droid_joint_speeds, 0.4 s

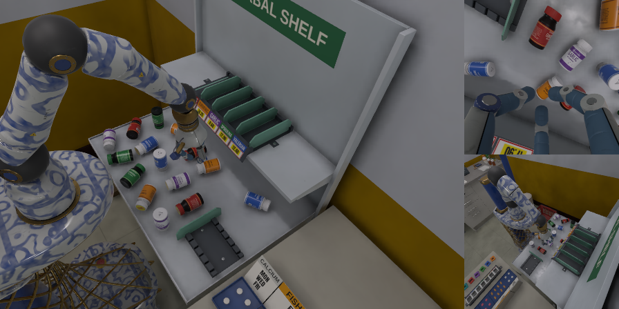R joints 39 26 32 120 -23 32 -81, 477 -77 943, 14 0 -99, 0 100 0, 20, tips 0 -18 146, 16 9 146, -16 9 146. Torso joints 569. Base. Camera 142 -658 1728, 42 50 -76, 81 -59 5

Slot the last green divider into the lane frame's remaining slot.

[0.37, 0.27, -0.28, 0.25, -0.28, -0.50, -0.34, 0.86, 0.000, 0.000, 0.000, 0.000, 0.000, 0.000, 0.000, 0.000, 0.000, 0.000, 0.000, 0.000, 0.000]
